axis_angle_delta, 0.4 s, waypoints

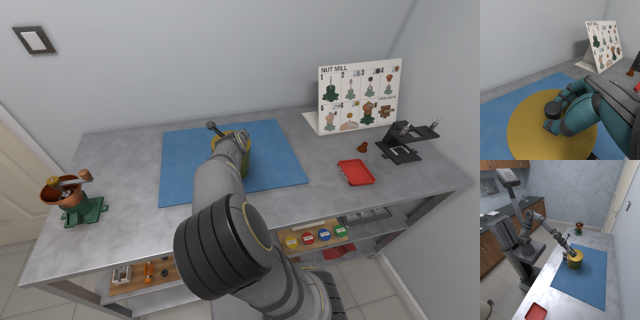R 564 45 163, 61 31 -73, 45 -89 0, 30, tips 13 18 104, 18 61 106, 4 59 104. Base. Head -13 46. Camera 17 141 648, 67 -16 -72, -23 -97 0

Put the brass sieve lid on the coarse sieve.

position: -1.3 -2.2 5.1; gripper: 7.8; thumb: 0.0 -2.7 -0.1; index: 0.0 2.3 0.0; middle: -0.1 2.9 0.1
base: 0.0 0.0 0.0
